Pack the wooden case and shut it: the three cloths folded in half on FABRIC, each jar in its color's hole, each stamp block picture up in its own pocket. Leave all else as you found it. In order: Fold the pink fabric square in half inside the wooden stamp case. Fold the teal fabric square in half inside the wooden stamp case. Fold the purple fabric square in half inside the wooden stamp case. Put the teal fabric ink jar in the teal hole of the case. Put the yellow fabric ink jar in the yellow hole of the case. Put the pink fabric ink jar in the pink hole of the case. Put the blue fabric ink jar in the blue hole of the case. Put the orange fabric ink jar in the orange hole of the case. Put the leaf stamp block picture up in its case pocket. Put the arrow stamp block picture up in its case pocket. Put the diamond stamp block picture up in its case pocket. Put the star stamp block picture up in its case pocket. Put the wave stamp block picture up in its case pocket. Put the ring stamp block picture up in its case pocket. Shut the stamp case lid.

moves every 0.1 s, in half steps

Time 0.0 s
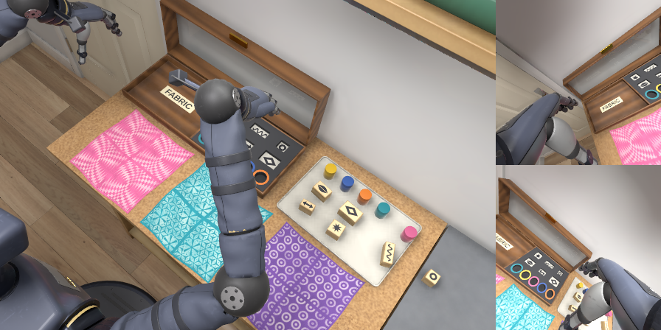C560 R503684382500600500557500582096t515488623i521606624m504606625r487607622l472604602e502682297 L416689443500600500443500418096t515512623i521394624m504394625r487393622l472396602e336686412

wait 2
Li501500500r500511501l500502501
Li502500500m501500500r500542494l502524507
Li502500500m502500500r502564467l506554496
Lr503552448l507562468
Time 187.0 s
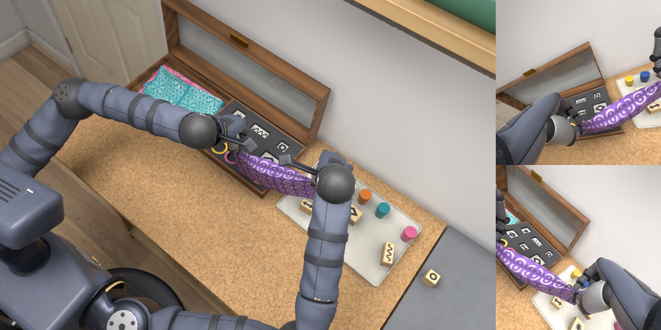C560 R546722370487599505540500592000t516540623i517555624m507545563r490543556l478542551e529715278 L500722390512599494460499408000t516454622i516440624m507455562r490457556l478458551e411688401

hold
hold
hold
hold
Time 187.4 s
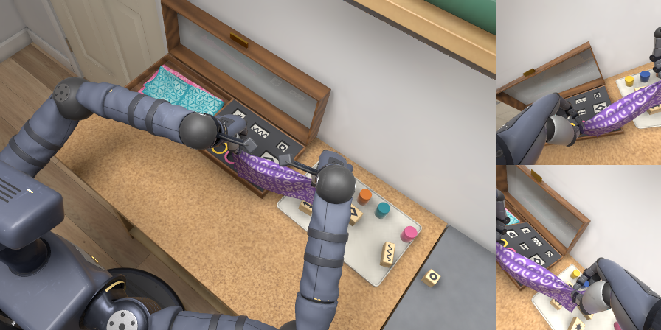C560 R546722370487599505540500592000t516540623i517555624m507545563r490543556l478542551e529715278 L500722390512599494460499408000t516454622i516440624m507455562r490457556l478458551e411688401

hold
hold
hold
hold
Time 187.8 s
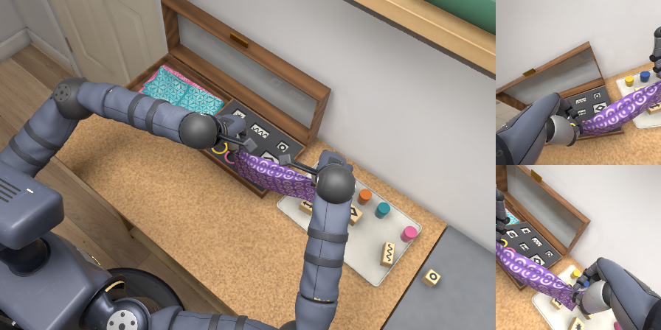C560 R546722370487599505540500592000t516540623i517555624m507545563r490543556l478542551e529715278 L500722390512599494460499408000t516454622i516440624m507455562r490457556l478458551e411688401

R494500502 L494500502
R486500505 L488500507500502500500e485488507
R479500509500502500500 L481500512e476482511
R473498511 L475498514500502500500e472484516
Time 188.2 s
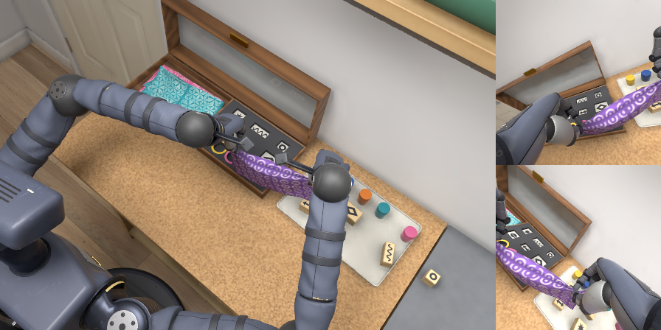C560 R544722371487599505540500592000t516540623i517555624m507545563r490543556l478542551e529715278 L499722391512599494460499409000t516454622i516440624m507455562r490457556l478458551e408686403

R467498513500504500500 L471498517500502500500e470490523
R462500516500504500500 L466500521500504500500
R456500518500504500500 L461502525500504500500
R450500520500504500500 L455500527500504500500
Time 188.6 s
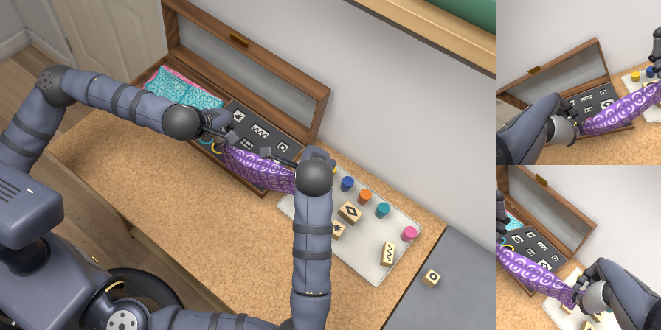C560 R535722374487599506543500590000t516540623i517555624m507545563r490543556l478542551e529714280 L491722396512599494457500410000t516454622i516440624m507455562r490457556l478458551e401685408

R444500522500506500500 L449500532500506500500
R441500525500506500500 L444500532500506500500
R437500526500506500500 L441500535500506500500
R435500527500506500500 L439500536498506501500
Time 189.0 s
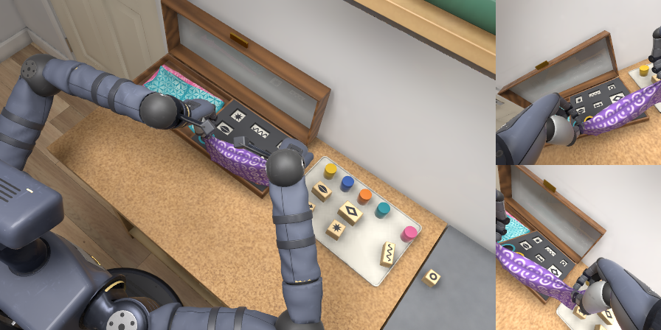C560 R523722379488599506547500588000t516540623i517555624m507545563r490543556l478542551e530713284 L479722402512599494454500411000t516454622i516440624m507455562r490457556l478458551e389686417

R433500528500506500500 L438500537498506501500
R431500528500506500500 L439500539500508500500
R432500527500506500500 L441500538500508500500
R432500527500506500500e494476538 L439500536501506502500
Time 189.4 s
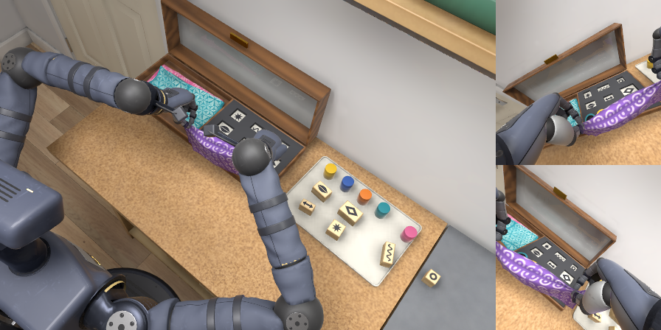C560 R509722385488599507551500586000t516540623i517555624m507545563r490543556l478542551e529710293 L466722410512599493449500414000t516454622i516440624m507455562r490457556l478458551e375690425

R435500527500506500500 L438500537501506502500
R433498528500506500500 L438500537500506500500
R433500528500506500500 L438500537500506500500
R433502528500506500500 L439502536500506500500
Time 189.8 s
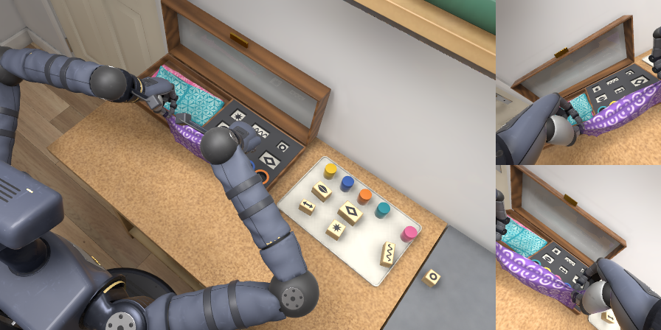C560 R495722391489599507555500584000t516540623i517555624m507545563r490543556l478542551e527705303 L453722418512599493445500416000t516454622i516440624m507455562r490457556l478458551e360694429

R433502528501506502500 L439502536500506500500
R435502530501506502500 L441502538498506501500e431520505
R436504531500506500500 L440502540498506501500e430520501
R437504533500506500500 L440504540500506500500e433522498
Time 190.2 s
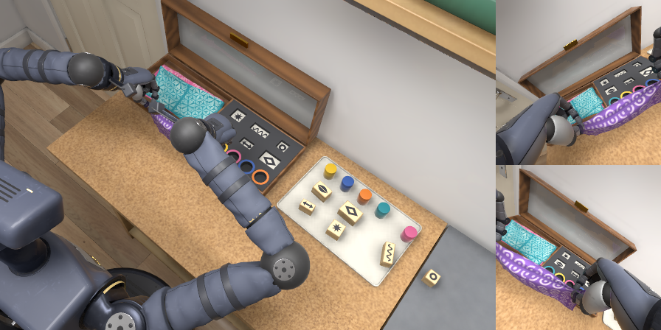C560 R482723396489599508558500582000t516540623i517555624m507545563r490543556l478542551e522700314 L442723425511599492442500419000t516454622i516440624m507455562r490457556l478458551e345699430

R438506534500504500500 L442506542
R438508534500504500500 L444508542500504500500
R439510536500504500500 L444512542501504502500
R442510539 L444512542501504502500
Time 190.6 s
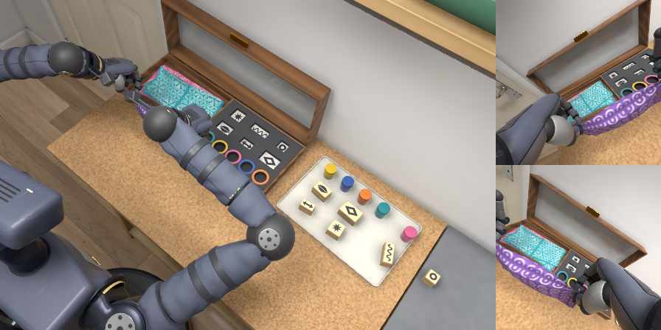C560 R467725405489599508561500579000t516540623i517555624m507545563r490543556l478542551e515697327 L428725435511599492439500421000t516454622i516440624m507455562r490457556l478458551e332705429

R444512538500502500500 L447512543
R448514537500504500500 L452512542500502500500
R453512534 L456510538500502500500
R457510530 L460508533500502500500
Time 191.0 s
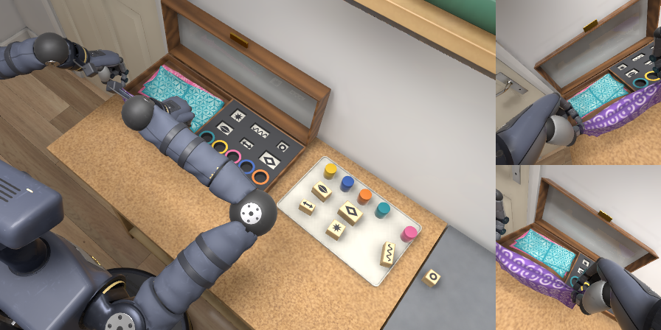C560 R456727413489599508563500578000t516540623i517555624m507545563r490543556l478542551e507695338 L417727444511599491437500422000t516454622i516440624m507455562r490457556l478458551e322710427

R464508525503502500500 L466508528500502500500
R470508523 L469508526
R475506519500502500500 L473506521
R478504517 L478504517500502500500e483502491
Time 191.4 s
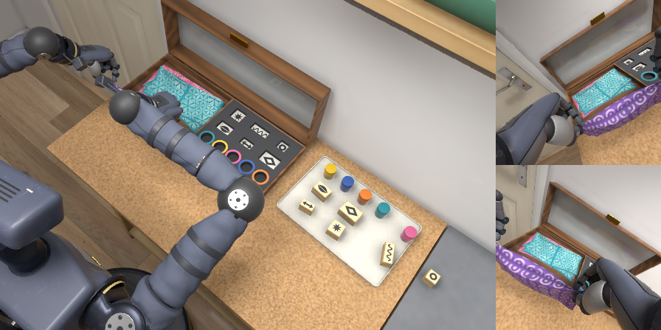C560 R449729418489599509564500577000t516540623i517555624m507545563r490543556l478542551e501695344 L411729450511599491437500423000t516454622i516440624m507455562r490457556l478458551e316713425

R483502511 L486504511
R488502507 L490502507
L495502504
hold
